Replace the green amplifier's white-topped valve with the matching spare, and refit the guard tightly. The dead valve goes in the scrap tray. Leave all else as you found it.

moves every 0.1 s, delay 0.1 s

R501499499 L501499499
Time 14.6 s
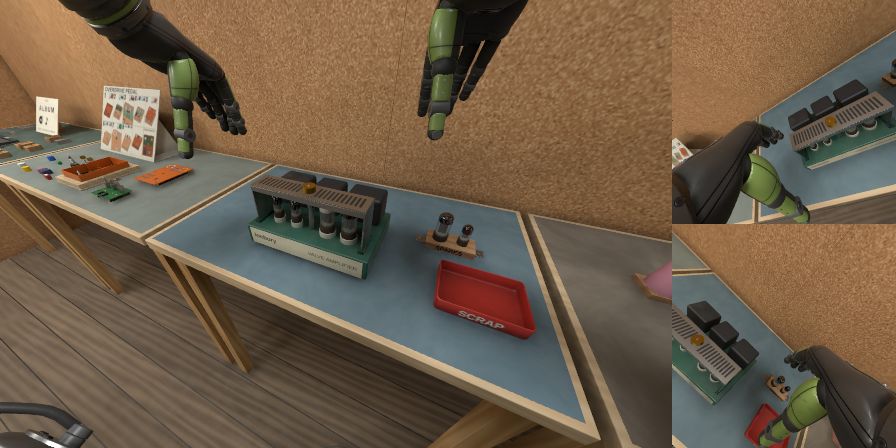C537 R530515324500600501524499597096t515488623i521606624m504606625r487607622l472604602e585497262 L457524334500600500476500403096t515512623i521394624m504394625r487393622l472396602e397501263

R501497499 L501496499
R501490499e500491500 L501490499e500491500
R501482499e500482500 L501481499e500482500
R501475499e499477500 L501475500e501477500
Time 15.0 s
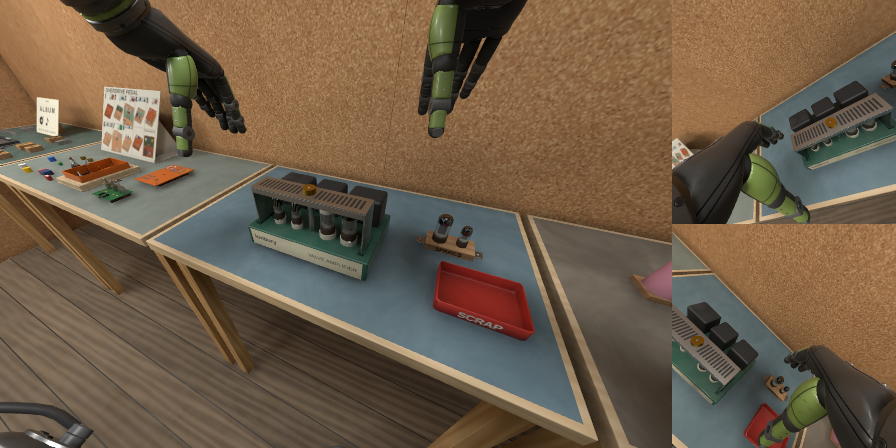C537 R530514324500600501524499597096t515488623i521606624m504606625r487607622l472604602e584498262 L457524334500600500476500403096t515512623i521394624m504394625r487393622l472396602e397502263

R502474499e498478500 L501474500e502477500
R501476499e499479500 L501476499e501479500
R501478500e500479500 L501478499e500480500
R501482500e501480500 L501482499e499480500
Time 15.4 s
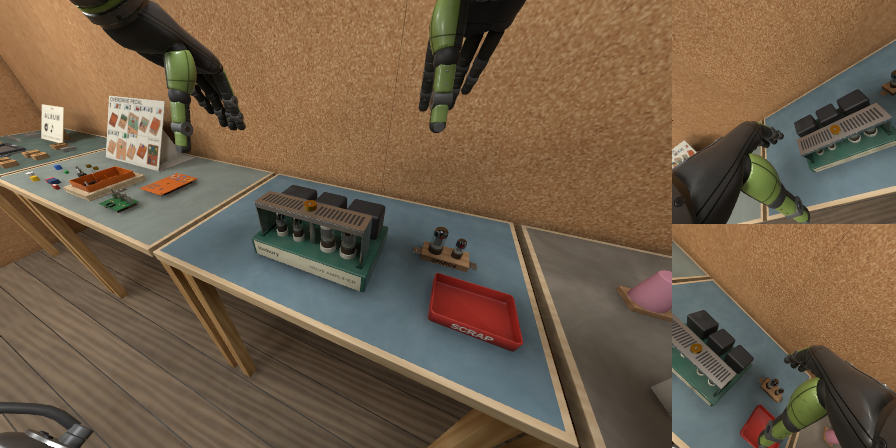C537 R530513324500600501524499597096t515488623i521606624m504606625r487607622l472604602e584498262 L457522334500600500476500403096t515512623i521394624m504394625r487393622l472396602e398501262

R501488499e504483500 L502488499e498484500
hold
hold
hold
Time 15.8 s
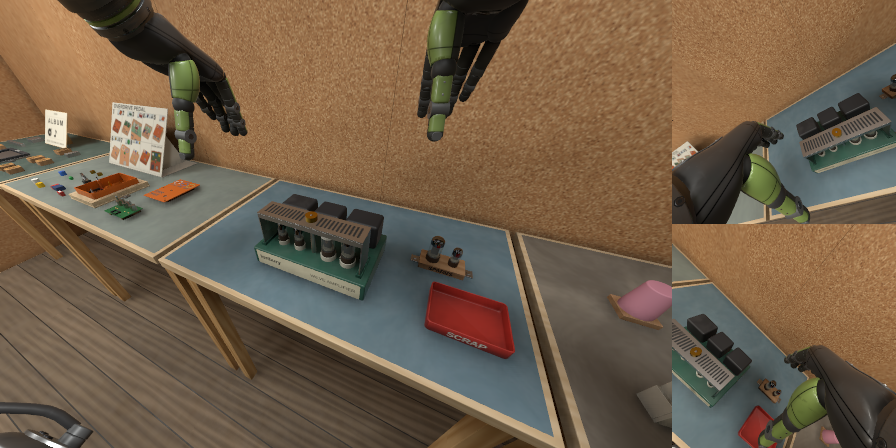C537 R530515324500600501524499597096t515488623i521606624m504606625r487607622l472604602e585497261 L457525334500600500476500403096t515512623i521394624m504394625r487393622l472396602e397501262

hold
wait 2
Ri501500500r500494501l500499500
Ri502500500m501500500r500467498l502482507
Rm502500500r502438474l505451500
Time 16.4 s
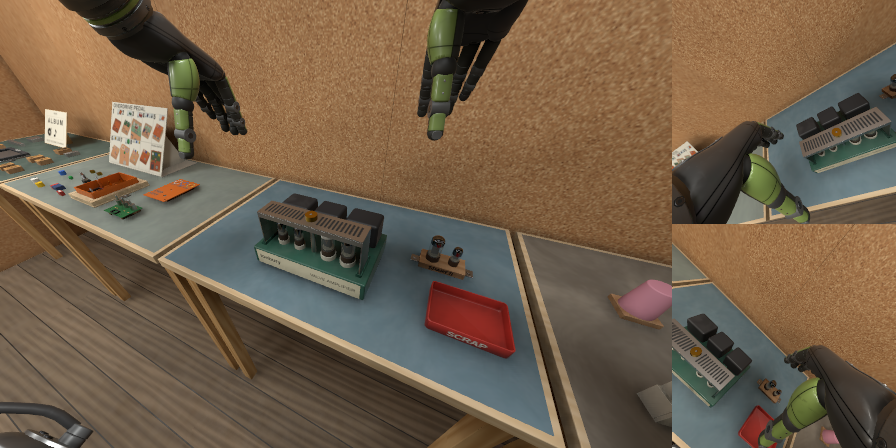C537 R530515324500600501524499597096t515488623i521606624m504606625r487607622l472604602e585497261 L457524334500600500476500403096t515512623i521394624m504394625r487393622l472396602e397501262

Rm502500500r502444453l507437474
Ri501500500r503469452l505456455
Rl503484459
Rl500500480
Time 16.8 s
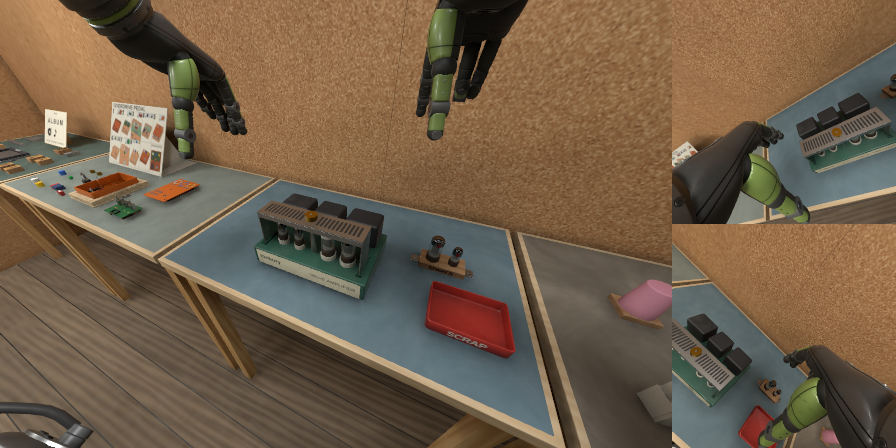C537 R530515324500600501524499597096t515488623i523606624m506606625r490540579l478539581e585497261 L457524334500600500476500403096t515512623i521394624m504394625r487393622l472396602e397501263

Rl501500496
Rr501500498l501500498
Li501500500r500507501l500501500
Rr500500498 Li502500500m501500500r500533498l502518507
Rr500500498l500500499 Lm502500500r502561474l505549500
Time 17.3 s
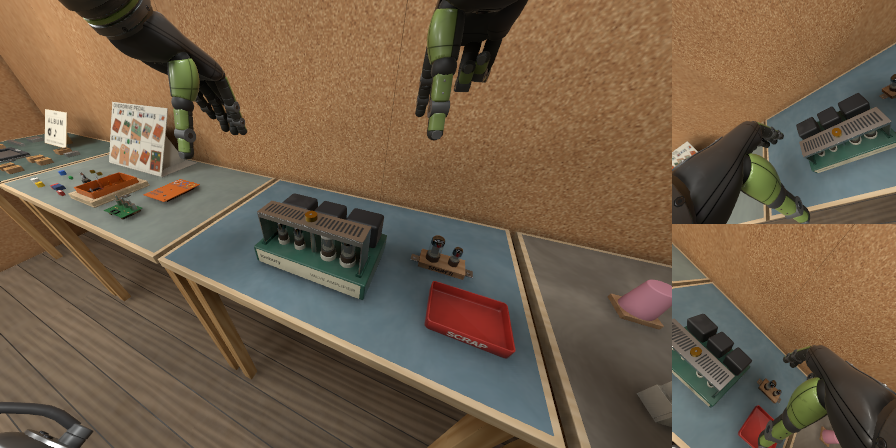C537 R530515324500600501524499597096t515488623i524605624m506606625r490540569l479539561e585497261 L457524334500600500476500403096t515512623i521394624m504394625r487395622l472396602e397501262

Li502500500r502555453l507563474
Lr504531452l505544455
Rr500501499 Lr502508473l503515461
Lr500501491l501501482
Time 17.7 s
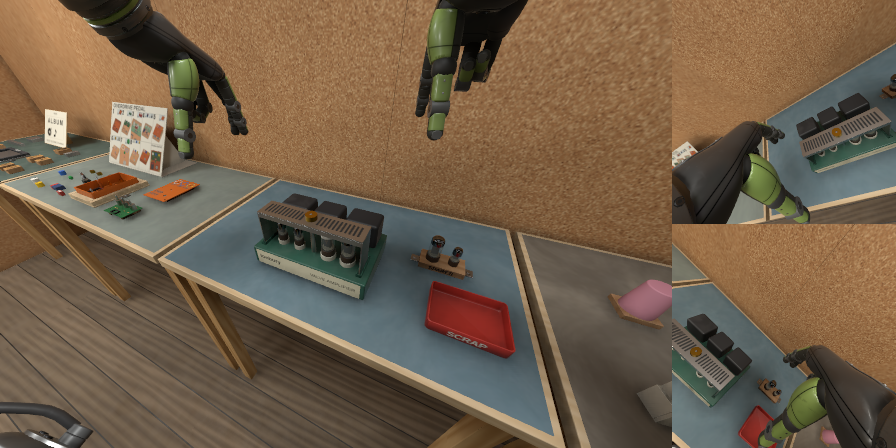C537 R530515324500600501524499597096t515488623i524605624m506606625r490540567l479539560e585497261 L457524334500600500476500403096t515512623i524395624m506394625r490459579l478461581e397501263

Lr500500494l501500493
Ll501500496
L499498499r500499497
L494498499501500499500r500500499
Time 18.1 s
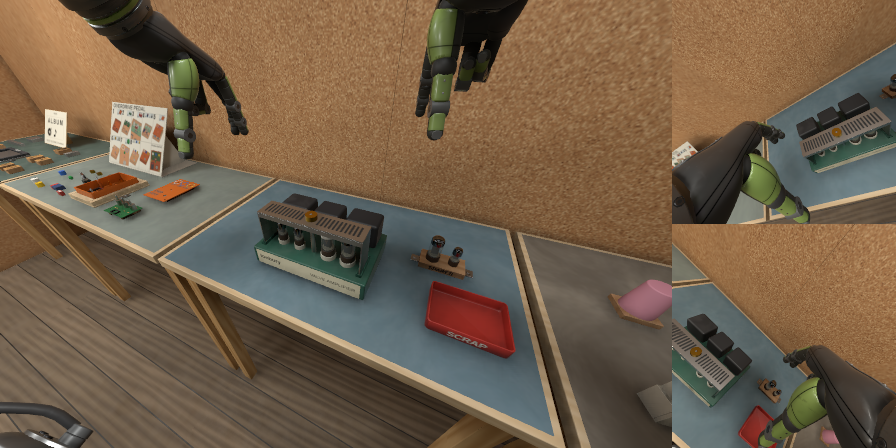C537 R530515324500600501524499597096t515488623i524605624m506606625r490540567l479539560e585497261 L457524334500600500476500403096t515512623i524395624m506394625r490460567l479461561e397501262

L489497499501499499500
L485497498501499498500e492505491
L482497497502499497500e490507488
L478497497502499497500e486512487
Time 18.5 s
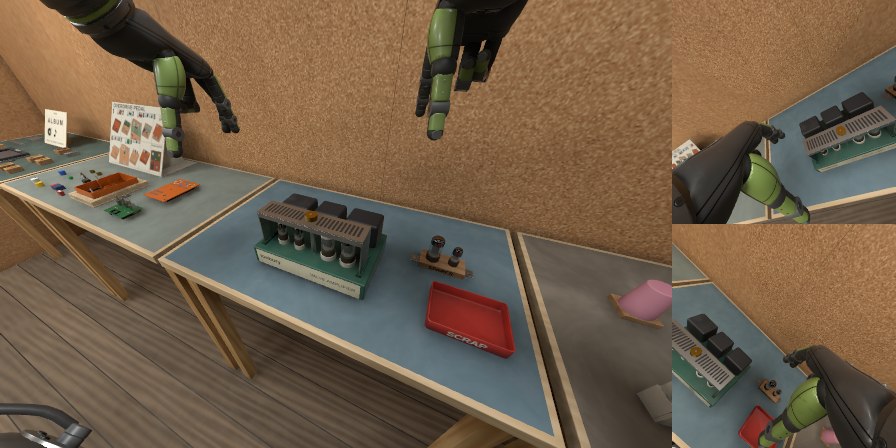C537 R530515324500600501524499597096t515488623i524605624m506606625r490540567l479539560e585497261 L453524334502600501477501403096t515512623i524395624m506394625r490460567l479461560e394503260

L475498497502499496500e484515488
L472500497502500495500e482518487
L471502497502501495500e482521487
L471505496503501494500e482524488
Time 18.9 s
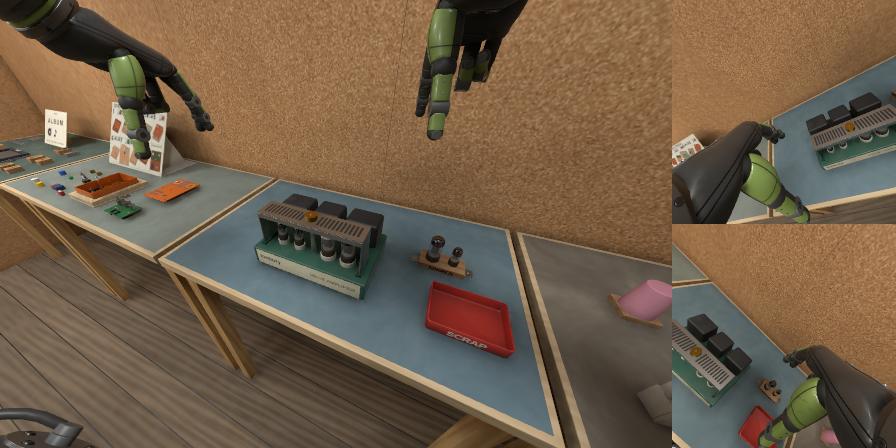C537 R530515324500600501524499597096t515488623i524605624m506606625r490540567l479539560e585497262 L442524334509600504478506403096t515512623i524395624m506394625r490460566l479461560e387509255

L473507496503502494500e481528489
L475510497503504493500e482531493
L479513499502505493500e483533496
L484516500503506493500e485534499
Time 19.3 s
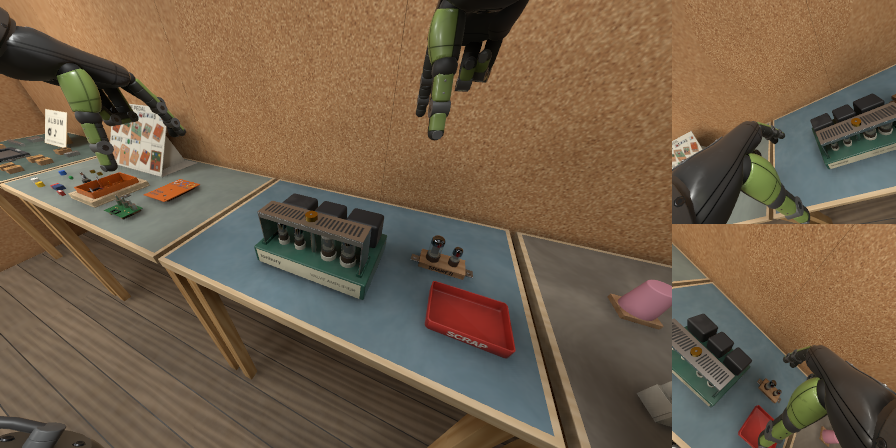C537 R530515324500600501524499597096t515488623i524605624m506606625r490540567l479539560e585497262 L430527333519598508475513404096t515512623i524395624m506394625r490460566l479461560e379521251

L490517502503508493500e487535504
L497518504504511494500e489537508
L504518505504512494500
L512517506505514495500e495534518
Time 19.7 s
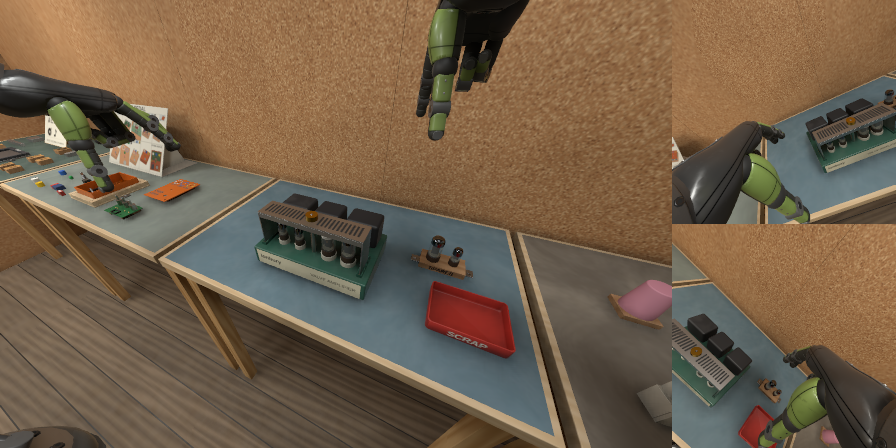C537 R530515324500600501524499597096t515488623i524605624m506606625r490540567l479539560e585497262 L425533333530595509468519407096t515512623i524395624m506394625r490460566l479461560e374537252

L519514507505515496500e498531523
L526512508506516497500e501526527
L531510508507517498500e503521528
L536506506508518499500e507517530
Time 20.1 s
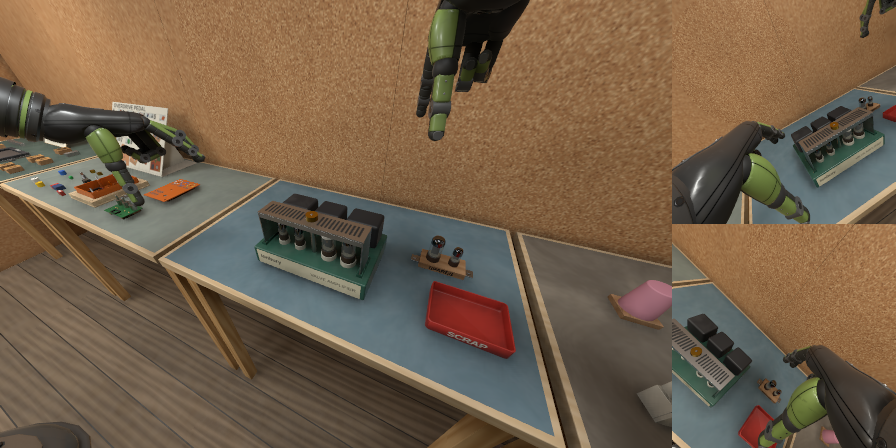C537 R531515324500600501524499597096t515488623i524605624m506606625r490540567l479539560e585497261 L432541337540591509448530420096t515512623i524395624m506394625r490460566l479461560e373550261

Re499499499 L539503505508518501500e510512532
L540501506506517502500e514508536
Re499499500 L541501509502514504500e518502541
L539504513498511506500e523498542
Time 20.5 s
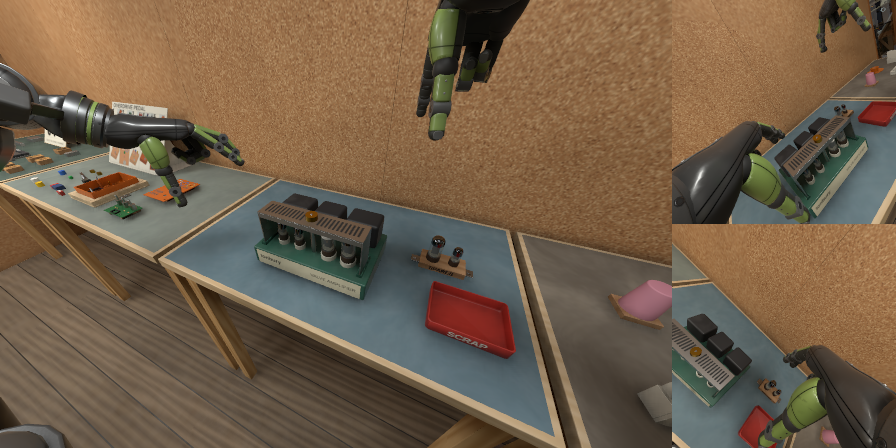C537 R531515324500600501524499597096t515488623i524605624m506606625r490540567l479539560e585497261 L448544340541591508429538440096t515512623i524395624m506394625r490460566l479461560e377556276

Re499500501 L537503513497508508500e525492541
L536501510497507510500e526488536
L534499507499506511500e527483532
L531497504500505512500e526482527
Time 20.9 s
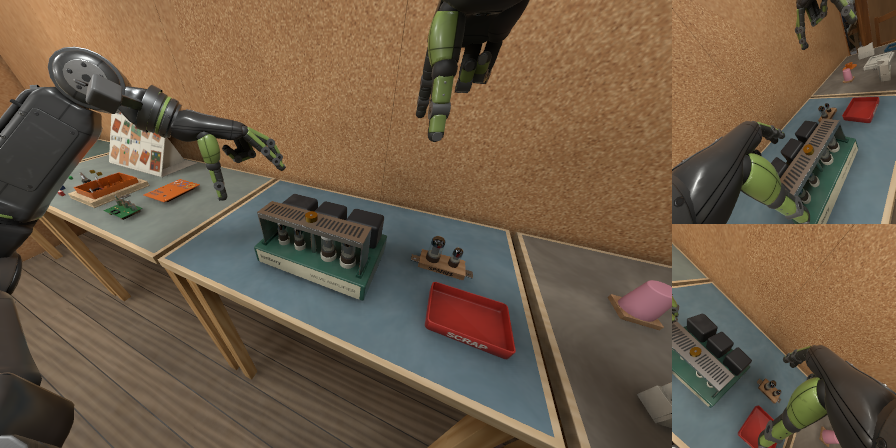C537 R531515324500600500524500597096t515488623i524605624m506606625r490540567l479539560e585497261 L463546345531595499418526450096t515512623i524395624m506394625r490460566l479461560e388553293

L528496502501503512500e525480522
L525496502501502511500e523481518
L521496501501502510500e521482514
L518495500502502509500e518485511
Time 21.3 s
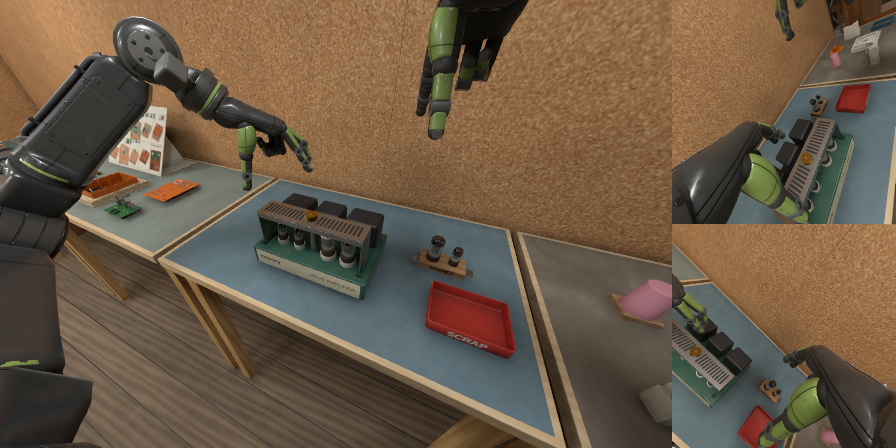C537 R530515324500600501524499597096t515488623i524605624m506606625r490540567l479539560e585497261 L475545347514599497412511455096t515512623i524395624m506394625r490460566l479461560e398545304

L514496500502501507500e515487508
L511496499502500506500e511489505
L507497499501500504500
L504497499501500502500
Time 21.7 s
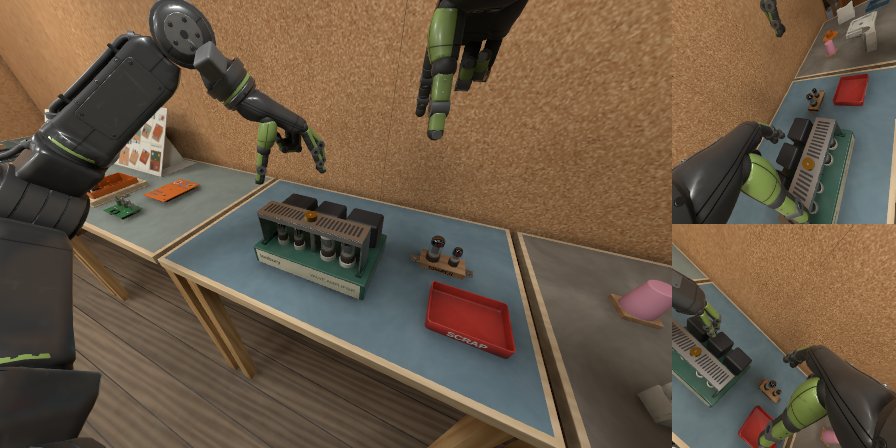C537 R530515324500600501524499597096t515488623i524605624m506606625r490540567l479539560e584497261 L480544348502600499410502456096t515512623i524395624m506394625r490460566l479461560e405539307

hold
hold
L501499498
hold
R506499496t500511501i500485501m500488500 L501500499500501500500t500489501i500515501m500512500
